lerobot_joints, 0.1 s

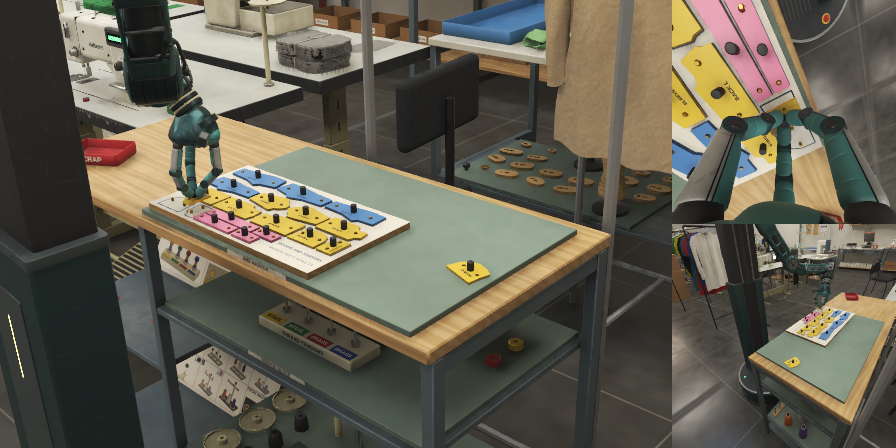R joints -61 27 59 -31 -105 -74, 309 328 72, -15 -3 -99, -63 78 7, 6, tips 0 -10 152, 10 6 152, -11 6 151. Torso joints 811. Base. Camera -479 -1097 725, 56 71 -42, 77 -64 -5
{"j1.pos": -60.6, "j2.pos": 27.3, "j3.pos": 58.7, "j4.pos": -31.5, "j5.pos": -104.8, "j6.pos": -74.4, "grip.pos": 4, "thumb_x.pos": 0.0, "thumb_y.pos": -10.1, "thumb_z.pos": 151.5, "index_x.pos": 10.0, "index_y.pos": 5.8, "index_z.pos": 151.5, "middle_x.pos": -10.9, "middle_y.pos": 6.3, "middle_z.pos": 151.5, "t1.pos": 811.0, "forward.pos": 0.0, "left.pos": 0.0, "turn_left.pos": 0.0}

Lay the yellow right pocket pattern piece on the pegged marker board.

{"j1.pos": -60.5, "j2.pos": 27.3, "j3.pos": 58.0, "j4.pos": -31.4, "j5.pos": -104.2, "j6.pos": -74.1, "grip.pos": 0, "thumb_x.pos": 0.0, "thumb_y.pos": 1.9, "thumb_z.pos": 145.5, "index_x.pos": -6.0, "index_y.pos": -3.6, "index_z.pos": 141.3, "middle_x.pos": 5.1, "middle_y.pos": -4.7, "middle_z.pos": 141.5, "t1.pos": 811.0, "forward.pos": 0.0, "left.pos": 0.0, "turn_left.pos": 0.0}
